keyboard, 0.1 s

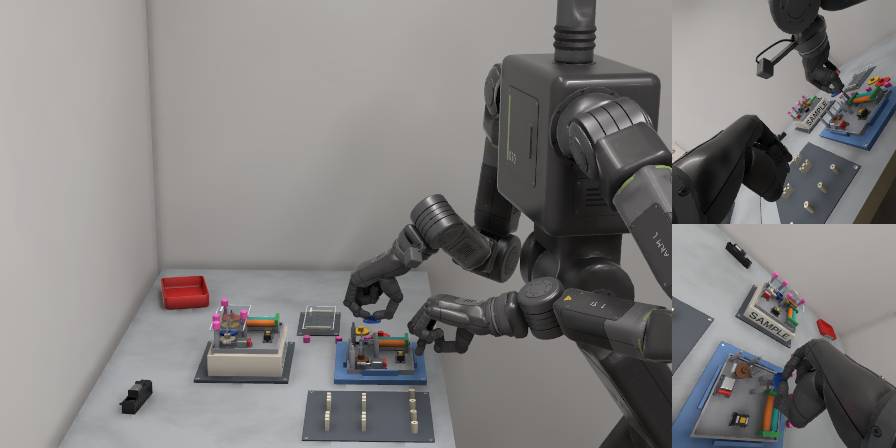R 61 684 1833, -2 99 12, -96 -5 26, 0, tips 18 35 106, 19 54 108, 6 45 63, -10 42 56, -22 42 50. L 133 655 1624, -55 82 17, 70 56 -43, 0, tips 21 -44 80, 17 -48 125, 6 -44 74, -10 -40 66, -22 -39 59. Base. Camera 762, 0 27 96, 100 0 0

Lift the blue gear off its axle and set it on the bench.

R> d12 f3 w18 q1 L> d1
